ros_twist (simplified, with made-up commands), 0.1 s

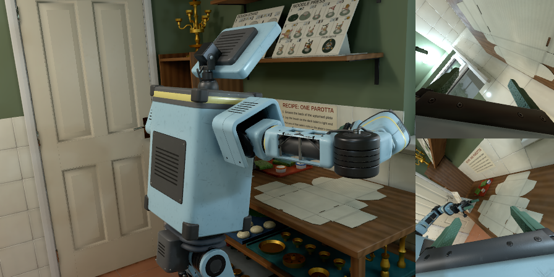R 410 -292 327, 41 84 -36, 64 -55 -53, 110. L 458 85 177, 58 -76 -30, 61 65 -46, 110. Base. Camera -680 -1137 650, 50 84 -21, 85 -53 -7

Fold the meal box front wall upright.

right_twist: {linear: {x: -0.006, y: 0.179, z: 0.045}, angular: {x: 0.35, y: -0.52, z: 0.29}}
right_gripper: {position: 0.110}
left_twist: {linear: {x: 0.000, y: 0.000, z: 0.000}, angular: {x: 0.00, y: 0.00, z: 0.00}}
left_gripper: {position: 0.110}
cmd_vel: {linear: {x: 0.000, y: 0.000}, angular: {z: 0.00}}
